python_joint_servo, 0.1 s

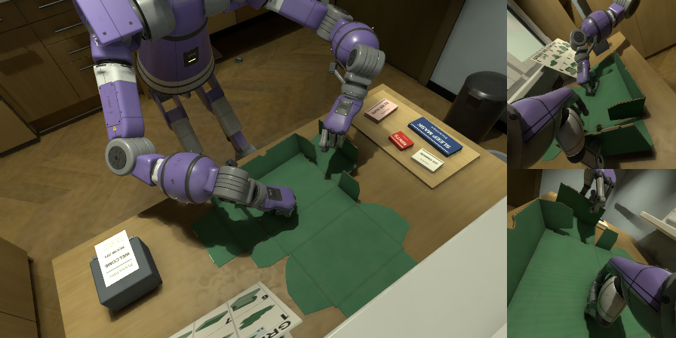R joints 69 26 -43 83 64 -66 -30, 550 -56 -3, -3 4 -100, 47 88 2, 0, tips 18 42 105, 20 52 106, 6 45 63, -10 43 56. L joints 72 47 -41 100 82 -70 -38, 517 158 89, 6 -2 -100, -32 95 -4, 33, tips 15 -13 109, 15 -80 110, 6 -43 74, -10 -41 66. Torso joints 378. Base. Camera 874 -296 722, -53 29 -79, 58 81 -9
right.servo_j([1.206, 0.446, -0.751, 1.447, 1.112, -1.149, -0.522])
right.gripper.move(0.000)
right.move_thumb(0.018, 0.042, 0.105)
right.move_index(0.020, 0.052, 0.106)
right.move_middle(0.006, 0.045, 0.063)
right.move_ring(-0.010, 0.043, 0.056)
left.servo_j([1.258, 0.826, -0.717, 1.745, 1.432, -1.221, -0.670])
left.gripper.move(0.033)
left.move_thumb(0.015, -0.013, 0.109)
left.move_index(0.015, -0.080, 0.110)
left.move_middle(0.006, -0.043, 0.074)
left.move_ring(-0.010, -0.041, 0.066)
torso.move(0.378)
base.move(0.000, 0.000, 0.000)

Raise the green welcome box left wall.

right.servo_j([1.199, 0.435, -0.762, 1.416, 1.102, -1.137, -0.536])
right.move_thumb(0.022, 0.063, 0.090)
right.move_index(0.023, 0.033, 0.093)
right.move_middle(0.006, 0.044, 0.063)
left.servo_j([1.347, 0.735, -0.779, 1.769, 1.336, -1.296, -0.527])
left.move_thumb(0.016, -0.013, 0.109)
left.move_middle(0.006, -0.044, 0.074)
